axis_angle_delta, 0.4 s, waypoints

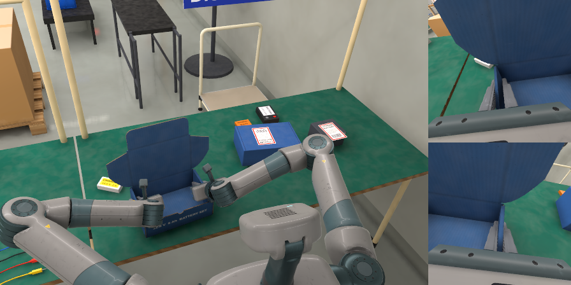R 661 36 33, 78 15 -60, 20 -98 1, 10. L 614 272 46, 78 16 -61, 20 -98 0, 17. Base. Camera -318 268 1077, 74 -22 -64, -25 -97 4

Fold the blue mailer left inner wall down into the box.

right position: 0.0 0.1 -0.2; rotation: 0.30 -0.93 0.21 2.0; gripper: 0.9
left position: 0.1 0.5 -0.4; rotation: -0.07 0.64 0.77 0.7; gripper: 0.9
base: 0.0 0.0 0.0
